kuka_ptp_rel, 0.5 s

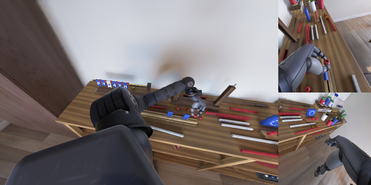R joints 72 48 -49 121 -121 102 -124, 511 -201 1177, 0 0 -100, 100 0 0, 96, tips 15 -12 123, 21 106 124, 4 106 125, -13 107 122, -28 104 102. L joints 24 33 -6 93 65 -86 -1, 531 249 956, -27 -38 -89, -91 40 11, 8, tips 15 -31 124, 15 -62 125, 7 -44 63, -10 -41 57, -22 -42 51. Torso joints 775. Base. Head 70 46. Camera 78 76 1488, 24 65 -72, 94 -34 0

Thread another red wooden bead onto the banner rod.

R: PTP_REL {A1 -0.09, A2 0.06, A3 -0.02, A4 0.03, A5 -0.05, A6 -0.09, A7 0.00}
L: PTP_REL {A1 -15.21, A2 14.06, A3 15.67, A4 19.78, A5 2.78, A6 -10.15, A7 11.31}
L: GRIP(0.0)
L: SET_middle({middle_x 0.0, middle_y -0.8, middle_z -1.1})
L: SET_ring({ring_x -0.1, ring_y -1.0, ring_z -1.1})
